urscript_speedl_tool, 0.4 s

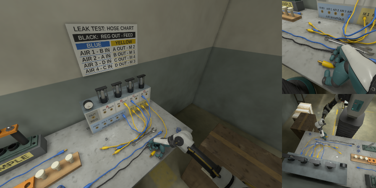R 77 662 318, -41 82 -39, -70 -1 72, 18, tips 17 24 106, 17 70 107, 6 43 74, -10 40 66, -21 39 59. Base. Head -22 33. Camera 1500, 0 56 83, 100 0 0

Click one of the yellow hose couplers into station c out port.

speedl(in_tool([0.000, 0.000, 0.000, 0.00, 0.00, 0.00]), a=5)
rq_move(225)
set_thumb([0.000, 0.011, 0.000])
set_index([0.001, -0.014, 0.000])
set_middle([0.000, 0.000, 0.000])
set_ring([0.000, 0.000, 0.000])
set_little([0.000, 0.002, -0.001])
set_base([0.000, 0.000, 0.000])
set_head([0.00, 0.00])
